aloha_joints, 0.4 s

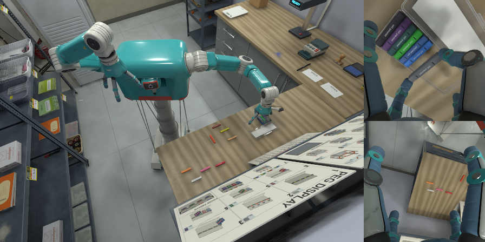R joints 128 32 -64 69 125 -115 -13, 352 -24 502, 0 0 -100, 0 100 0, 126, tips 0 -73 123, 72 0 123, 0 72 123, -72 0 123. L joints -34 60 39 104 -112 94 14, 191 661 46, 7 3 -100, 87 49 7, 56, tips 0 34 123, 80 0 120, 0 -35 123, -79 0 120. Torso joints 522. Base. Camera 873 300 1027, -55 -11 -83, -7 99 -8
[-0.594, 1.044, 0.688, 1.810, -1.947, 1.645, 0.242, 0.44, 0.000, 0.034, 0.123, 0.080, 0.000, 0.120, 0.000, -0.035, 0.123, -0.079, 0.000, 0.120, 2.237, 0.561, -1.118, 1.200, 2.187, -2.011, -0.219, 1.00, 0.000, -0.073, 0.123, 0.072, 0.000, 0.123, 0.000, 0.072, 0.123, -0.072, 0.000, 0.123, 0.522, 0.000, 0.000, 0.000]

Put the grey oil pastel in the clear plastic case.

[-0.583, 1.025, 0.640, 1.785, -1.976, 1.602, 0.219, 0.33, 0.000, 0.029, 0.121, 0.079, 0.000, 0.120, 0.000, -0.026, 0.121, -0.079, 0.000, 0.120, 2.237, 0.561, -1.118, 1.200, 2.187, -2.011, -0.219, 1.00, 0.000, -0.073, 0.123, 0.072, 0.000, 0.123, 0.000, 0.072, 0.123, -0.072, 0.000, 0.123, 0.522, 0.000, 0.000, 0.000]
